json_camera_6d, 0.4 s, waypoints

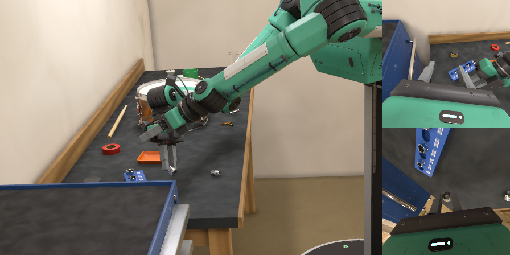R -64 114 1860, 11 97 -20, 63 9 77, 22. L -108 18 1708, -76 47 44, 37 -24 90, 60. Camera 776, -8 -94 -32
{"right": {"position": [-0.064, 0.114, 1.860], "rotation": [-0.769, 0.211, 0.603, 0.630, 0.091, 0.771], "gripper": 0.022}, "left": {"position": [-0.108, 0.018, 1.708], "rotation": [-0.528, -0.850, -0.007, 0.373, -0.239, 0.896], "gripper": 0.060}}

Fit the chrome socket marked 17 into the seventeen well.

{"right": {"position": [-0.086, 0.104, 1.874], "rotation": [-0.960, -0.042, 0.278, 0.264, 0.208, 0.942], "gripper": 0.018}, "left": {"position": [-0.108, 0.018, 1.708], "rotation": [-0.528, -0.849, -0.007, 0.373, -0.239, 0.896], "gripper": 0.060}}
